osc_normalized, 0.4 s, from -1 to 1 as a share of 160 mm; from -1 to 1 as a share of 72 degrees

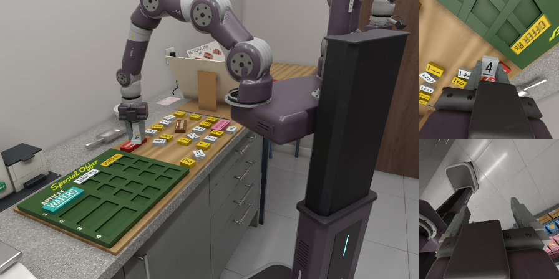R 96 -432 1223, 0 0 -100, 0 -100 0, 94. L 418 405 997, 1 0 -100, 52 86 0, 33. Base. Camera -610 730 1493, 76 -47 -44, -53 -85 -2

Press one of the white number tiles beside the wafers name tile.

[-0.001, 0.005, 0.002, 0.000, 0.000, 0.000, -1.00, -0.241, 0.386, 0.025, -0.001, -0.001, -0.491, 0.98, 0.000, 0.000, 0.000]
